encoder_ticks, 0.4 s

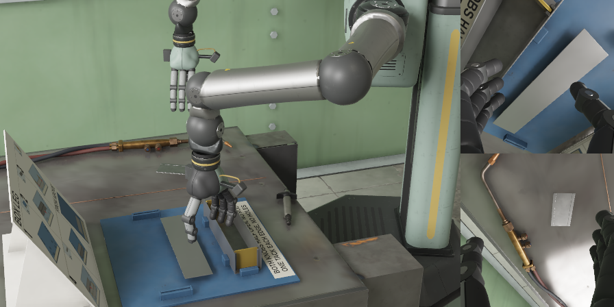R joints 110 6 -112 82 -73 23 76, 559 -3 654, 0 0 -100, 0 100 0, 126, tips 0 -75 145, 23 74 147, 0 74 147, -23 74 147. L joints 95 80 -107 101 -77 -1 -11, 435 497 545, 1 -1 -100, 53 85 -1, 79, tips 0 49 145, 23 -48 147, 0 -48 147, -23 -48 147. Torso joints 401. Base. Camera 238 1800 1330, 10 -90 -42, -99 -11 -1
3302,2112,769,2979,1221,2307,2910,126,0,-75,145,23,74,147,0,74,147,-23,74,147,3132,2954,833,3197,1167,2037,1927,79,0,49,145,23,-48,147,0,-48,147,-23,-48,147,401,0,0,2048

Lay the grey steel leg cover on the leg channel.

3303,2112,769,2979,1221,2307,2910,126,0,-75,145,23,74,147,0,74,147,-23,74,147,3160,2853,788,3111,1166,2083,1670,80,0,50,145,23,-47,147,0,-48,147,-23,-48,147,401,0,0,2048
